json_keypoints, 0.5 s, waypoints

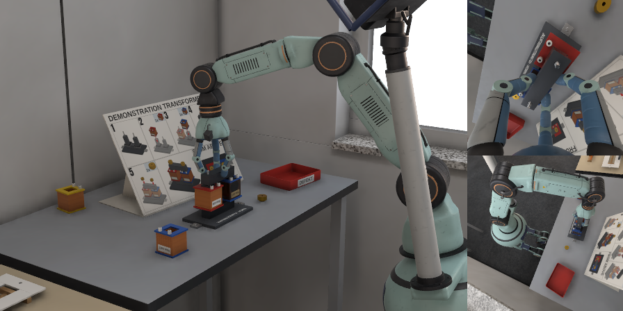R 504 82 128, -9 1 -100, 99 -9 -9, 34, tips 0 -24 149, 21 14 147, -21 14 147. Base. Camera -474 1721 717, 47 -84 -28, -87 -49 -1
{"arm": {"points": [515.5, 81.3, 247.5, 477.5, 84.9, 130.6, 531.3, 80.0, 125.5], "thumb": [0.0, -24.5, 149.0], "index": [21.2, 13.9, 146.9], "middle": [-21.5, 13.9, 146.9]}, "base": [0.0, 0.0, 0.000]}

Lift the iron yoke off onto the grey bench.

{"arm": {"points": [514.8, 82.1, 298.5, 484.8, 84.2, 180.7, 523.7, 80.6, 177.2], "thumb": [0.0, -7.2, 142.3], "index": [17.3, 0.1, 142.6], "middle": [-17.1, 0.2, 142.6]}, "base": [-0.1, 0.0, 0.000]}
